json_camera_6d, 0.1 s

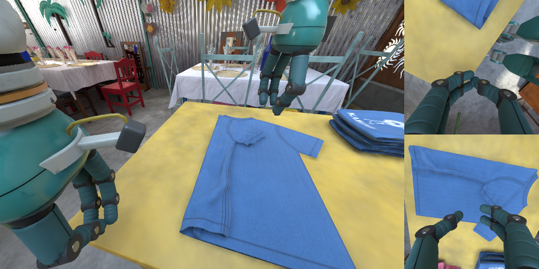R 145 -66 274, -2 82 58, 4 -58 82, 30, tips 0 -24 145, 12 23 147, -12 23 147. L -131 109 170, 0 82 57, 26 55 -79, 0, tips 0 6 143, 12 -4 146, -12 -3 146. Base. Head 0 35. Camera 1057, 0 -82 -57
{"right": {"position": [0.145, -0.066, 0.274], "rotation": [-0.999, -0.034, 0.019, 0.035, -0.576, 0.817], "gripper": 0.030, "thumb": [0.000, -0.024, 0.145], "index": [0.012, 0.023, 0.147], "middle": [-0.012, 0.023, 0.147]}, "left": {"position": [-0.131, 0.109, 0.170], "rotation": [0.966, -0.143, 0.213, 0.257, 0.550, -0.795], "gripper": 0.000, "thumb": [0.000, 0.006, 0.143], "index": [0.012, -0.004, 0.146], "middle": [-0.012, -0.003, 0.146]}, "base": [0.000, 0.000, 0.000], "head": [0.000, 0.609]}

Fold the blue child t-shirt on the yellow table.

{"right": {"position": [0.160, -0.067, 0.278], "rotation": [-0.988, -0.101, 0.116, 0.154, -0.570, 0.807], "gripper": 0.030, "thumb": [0.000, -0.024, 0.145], "index": [0.012, 0.023, 0.147], "middle": [-0.012, 0.023, 0.147]}, "left": {"position": [-0.117, 0.104, 0.173], "rotation": [0.954, -0.168, 0.248, 0.300, 0.542, -0.785], "gripper": 0.024, "thumb": [0.000, 0.023, 0.145], "index": [0.012, -0.022, 0.147], "middle": [-0.012, -0.021, 0.147]}, "base": [0.000, 0.000, 0.000], "head": [0.000, 0.609]}
